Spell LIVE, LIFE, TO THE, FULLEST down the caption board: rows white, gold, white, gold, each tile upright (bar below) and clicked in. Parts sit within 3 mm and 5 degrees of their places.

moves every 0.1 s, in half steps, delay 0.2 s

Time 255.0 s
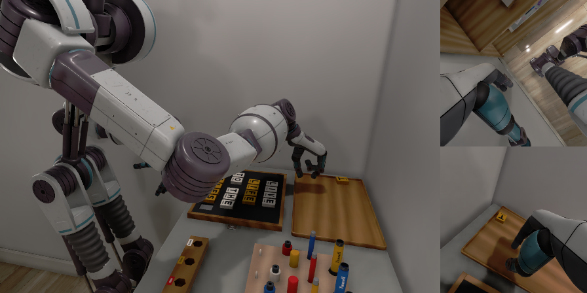C522 R580624499501600510599501484012t521535653i523581655m509554593e488571400 L426653541427563527438422513119t521514652i530370654m506370654e345598569

R597502529501496497500e532472578
R577508522501498497500e525476565
R558512516499498496500e521472550
R536518510e515476533
R521516505e509484518
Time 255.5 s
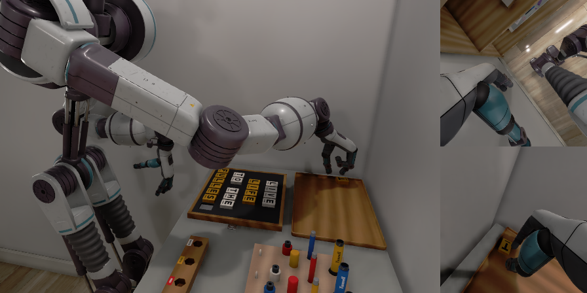C522 R606624507500600510599502488012t521535653i523581655m509554593e499562421 L427653541427563527438422513119t521514652i530370654m506370654e345598569

R509512501501500497500e502494506
hold
hold
hold
hold
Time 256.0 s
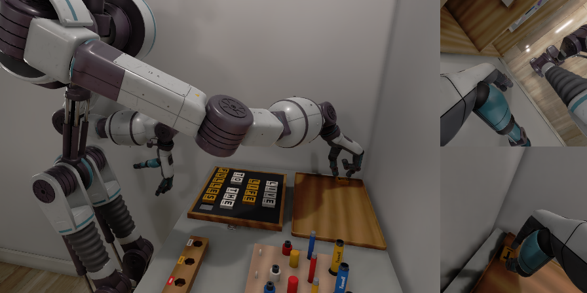C522 R612627509501600509599500489012t521535653i523581655m509554593e501558426 L427653541427563527438422513119t521514652i530370654m506370654e345598569

hold
R505506507
R511510511e508488521
R508514510e511482517
R504512505e508486510
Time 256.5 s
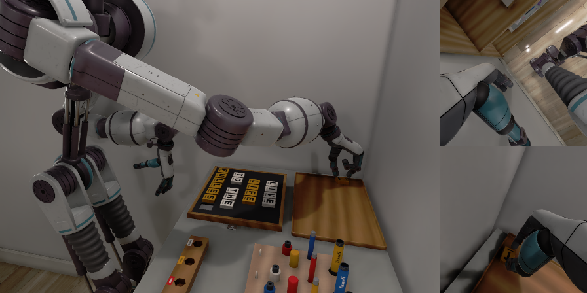C522 R613628510501600510599500489012t521535653i523581655m509554593e501558427 L426653541427563527438422513119t521514652i530370654m506370654e345598569

R500514500501500502500e502496506
R500510500e501502504
hold
R500504500
Rt500502500i500498500
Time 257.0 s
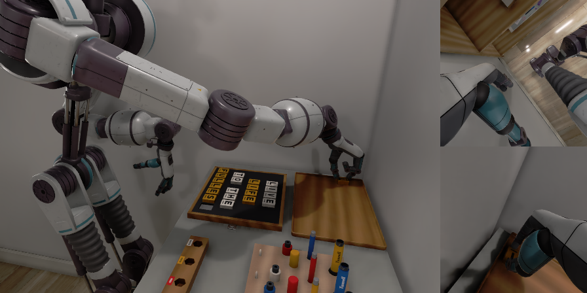C522 R614631511501600510599500489012t521535653i523581655m509554593e503555430 L426653541427563527438422513119t521514652i530370654m506370654e345598569

Rt500505500i501495500
Rt500509500i501492500
Rt500506500i501494500
Rt500507499i501492499
Rt500502499i500497499
Rt501508498i501492498m500500498
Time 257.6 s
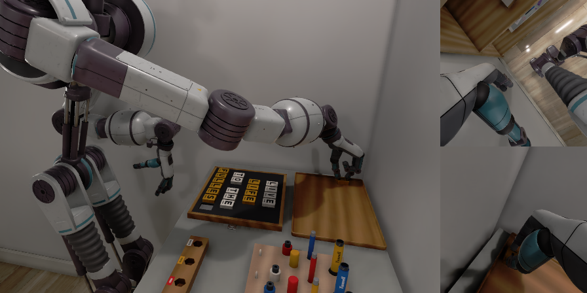C522 R614631511501600510599500489005t521540654i523576655m509554593e503555430 L426653541427563527438422513119t521514652i530370654m506370654e345598569

Rt501514496i502486496m500499496
Rt502518494i503482494
Rm500500496
Rm500500496
Rm500500496
Rm500500496
hold
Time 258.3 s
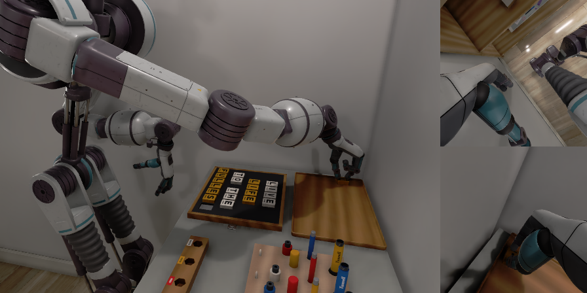C522 R614631511501600510599500489005t521540653i524576655m509554587e503556430 L426653541427563527438422513119t521514652i530370654m506370654e345598569

R499498498m500500496
R499490498
R500476500m500501497
R498466501500498500500
R485470495497490499500
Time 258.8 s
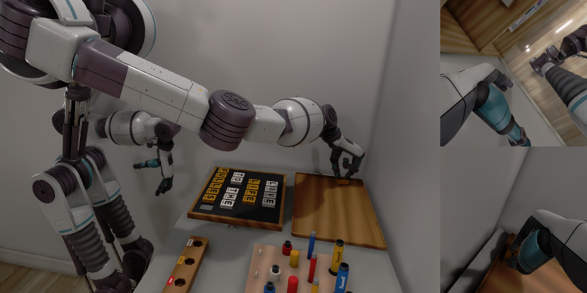C522 R614629510501600510599500489005t521540653i524576655m509554581e503555429 L426653541427563527438422513119t521514652i530370654m506370654e345598569

R467480487497478499500m500501498
R441486476497458497500e486498403
R418490465497442497500e478494378
R395494457495428498500e469488366
R382498456494418500500e466482367
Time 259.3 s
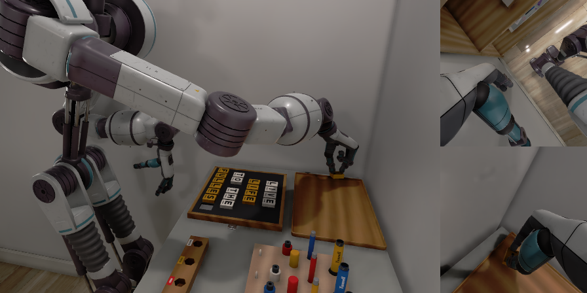C522 R605623507501600507599498511006t521540653i524576655m509556578e502554416 L427653541427563527438422513119t521514652i530370654m506370654e345598569

R379498455496416500500e466470380
R382498456496418501500e469460398
R385498457495418504500e476450417
R387502458496420506500e478460433
R387502458496420506500
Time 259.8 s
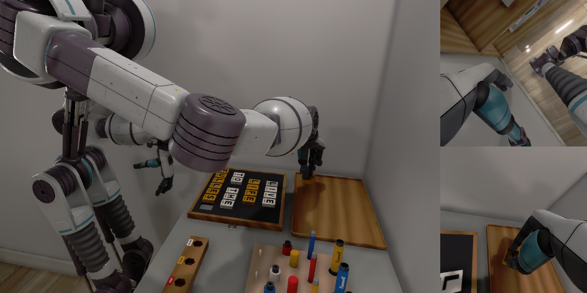C522 R574622495501600501566499575006t521540653i524576655m509556578e493547383 L427653541427563527438422513119t521514652i530370654m506370654e345598569

R385500457496418506500
R382500456495416508500
R379500455493416509500
R378500455494414511500e487496484
R378502455494414511500e495492491
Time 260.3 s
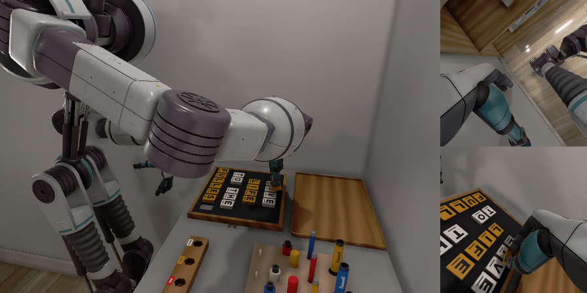C522 R543623482500600495497505600006t521540653i524576655m509556578e486543369 L426653541427563527438422513119t521514652i530370654m506370654e345598569

R379500455494414513500e501492497
R378502455494414513500e505494502
R385502457494418513500e509494507
R394500460492426514500e511494511
R410504468494438513500e512498515
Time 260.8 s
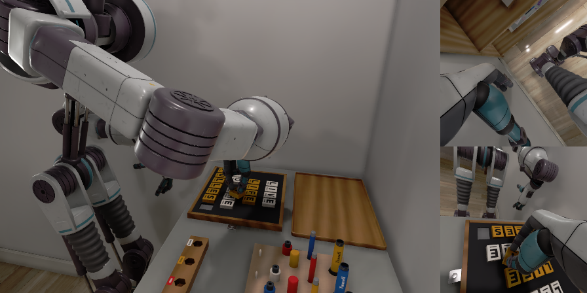C522 R510622470499599490426506567006t521540653i524576655m509556578e484541364 L426653541427563527438422513119t521514652i530370654m506370654e345598569

R430506475495450510500
R452508482495466508500
R472510489496480506500
R487512494499490503500
R495514498499496503500
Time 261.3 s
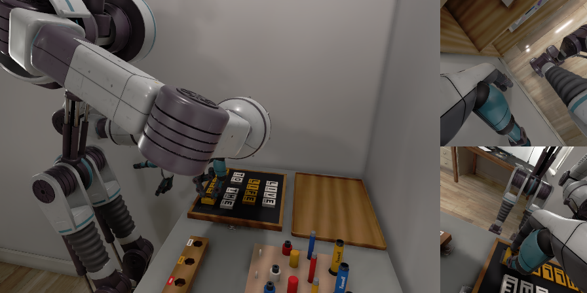C522 R491624462497599485404501528006t521540653i524576655m509556578e485541366 L426653541427563527438422513119t521514652i530370654m506370654e345598569

R498510501
hold
hold
hold
R500504500
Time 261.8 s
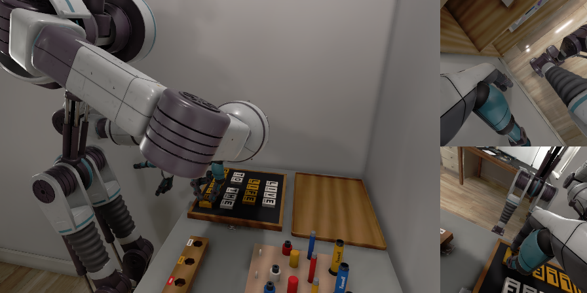C522 R490626462496599485403500525006t521540653i524576655m509556578e485542367 L426653541427563527438422513119t521514652i530370654m506370654e345598569

R499506498
R499508498
R500508500
R498510501
R500510500
R500514500
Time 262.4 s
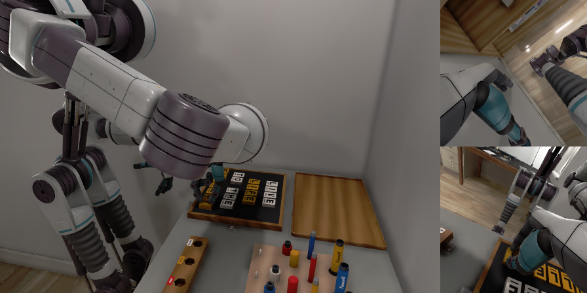C522 R490628462496599485403499525006t521540653i524576655m509556578e485543367 L426653541427563527438422513119t521514652i530370654m506370654e345598569

R500518500
R500524500
R502528499
R502530499
hold
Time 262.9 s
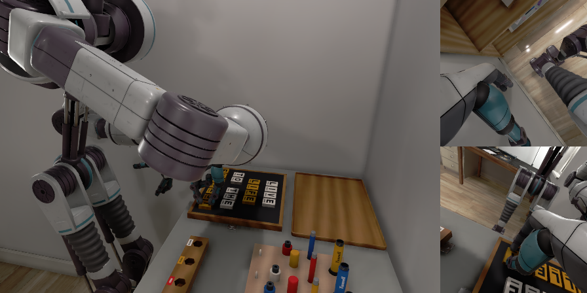C522 R489629462496599485403500525006t521539653i524575655m509556578e485544368 L426653541427563527438422513119t521514652i530370654m506370654e345598569

R503520497e501502502
R503510497
R503502497
R503496497
R502496499
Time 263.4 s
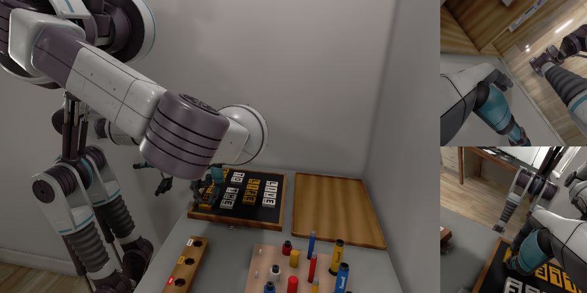C522 R489629462496599485403499524006t521539653i524575655m509556578e485544368 L426653541427563527438422513119t521514652i530370654m506370654e345598569

R502496499
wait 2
R500498500t502516496i503484495m500500501
Rt501508498i501492497m500501504
Rt501499499i500501499m500499511
Rt500499500i499500500m500499508
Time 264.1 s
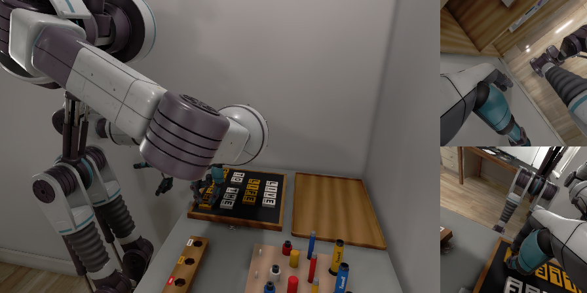C522 R489629462496599485403499525006t521540653i524576655m509556578e485544368 L427653541427563527438422513119t521514652i530370654m506370654e345598569

R500490500t500496500i499503500
R500482500t500493501i499507500m500500503
R500476500t500491500i499510499
R499470498t500490500i499511500m500500503
R500458489501508497500t500489500i499510500m499500503
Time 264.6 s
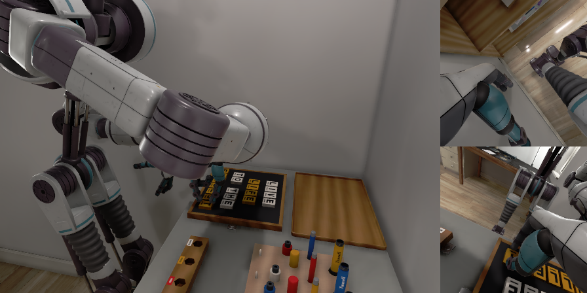C522 R490627462496599485403500525011t521536653i523580655m509555588e485542367 L427653541427563527438422513119t521514652i530370654m506370654e345598569

R503446475503518497500e476464456
R506440455504532494500
R508442437504546494500
R508446422506558493500
R509450413508564493500e377462389
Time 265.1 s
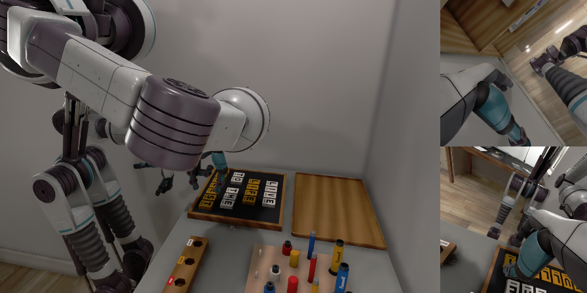C522 R490614457497599487407502537031t521523653i522593655m508555592e480535358 L427653541427563527438422513119t521514652i530370654m506370654e345598569

R510454408508566493500e365460396
R510456410508566493500e362464410
R509462417509562495500e369470427
R509466428507556497500e382474445
R507472441506544498500e406478461
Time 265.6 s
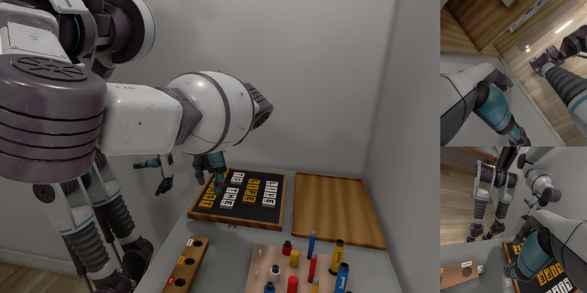C522 R493601434498600494444504583031t521522653i522593655m508555593e447525330 L426653541427563527438422513119t521514652i530370654m506370654e345598569

R507478457506532498500
R504490473504522499500
R504492483502512499500
R502498493500504500500
hold
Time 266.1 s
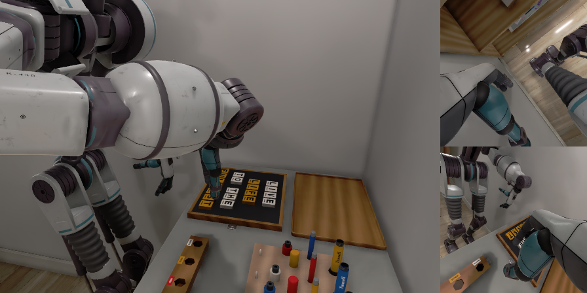C522 R495594420500600500479500598031t521522653i522593655m508555593e424520320 L426653541427563527438422513119t521514652i530370654m506370654e345598569

R500500500
hold
hold
hold
hold
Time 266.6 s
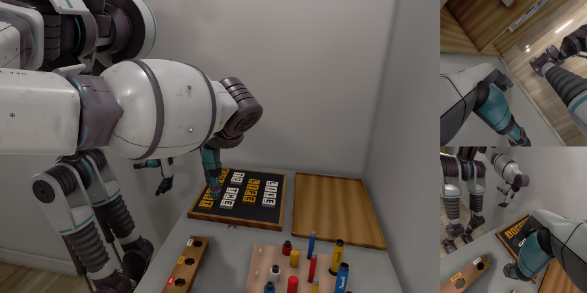C522 R495594419500600500480500598031t521522653i522593655m508555593e423520320 L426653541427563527438422513119t521514652i530370654m506370654e345598569

hold
hold
hold
hold
hold
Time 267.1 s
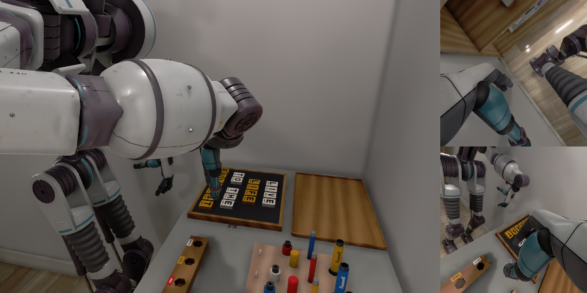C522 R495594419500600500480500598031t521522653i522593655m508555593e423520320 L426653541427563527438422513119t521514652i530370654m506370654e345598569

done
